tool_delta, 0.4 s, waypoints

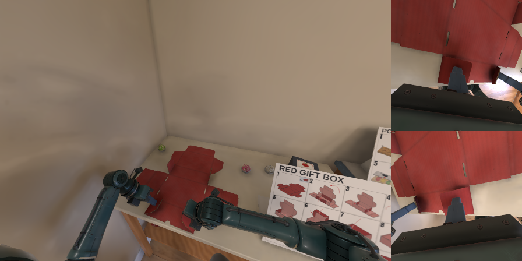R -17 577 271, -31 88 35, 86 42 -28, 0. L -190 577 328, 46 88 11, 87 -41 -29, 0. Base. Camera 1396, 0 52 85, 100 0 0

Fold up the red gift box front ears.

R496495514500500500500 L495505515500500501501 B500500500
